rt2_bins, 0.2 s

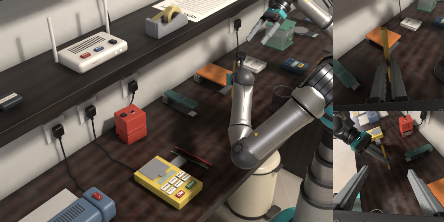R 417 -124 311, 13 79 -60, 89 -36 -28, 80. L 427 -2 194, 57 -64 -51, -75 -67 -1, 6. Camera -329 1203 1090, 54 -59 -60, -75 -67 -2

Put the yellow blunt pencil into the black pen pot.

0 128 128 128 128 128 128 0 100 92 127 130 130 106 255
